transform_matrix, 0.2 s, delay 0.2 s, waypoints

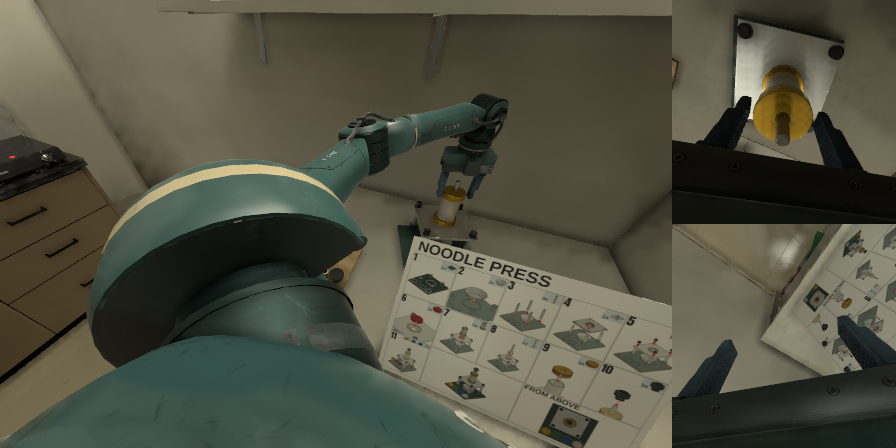R 407 -91 360, 0 0 -100, 0 100 0, 110. L 577 452 214, 0 0 -100, 87 -50 0, 69. Base. Head 66 42. Camera 63 77 589, 30 69 -66, 92 -40 0
right matrix: -1.000 0.001 0.001 0.407 0.001 1.000 0.000 -0.091 -0.001 0.000 -1.000 0.360; gripper: 0.110
left matrix: 0.499 0.867 0.004 0.577 0.867 -0.499 0.002 0.452 0.004 0.003 -1.000 0.214; gripper: 0.069
base: 0.000 0.000 0.000
head: 1.159 0.726

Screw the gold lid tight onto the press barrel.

right matrix: -1.000 0.001 0.000 0.407 0.001 1.000 0.000 -0.091 0.000 0.000 -1.000 0.361
left matrix: 0.448 0.894 0.004 0.577 0.894 -0.448 0.002 0.453 0.004 0.002 -1.000 0.214; gripper: 0.027
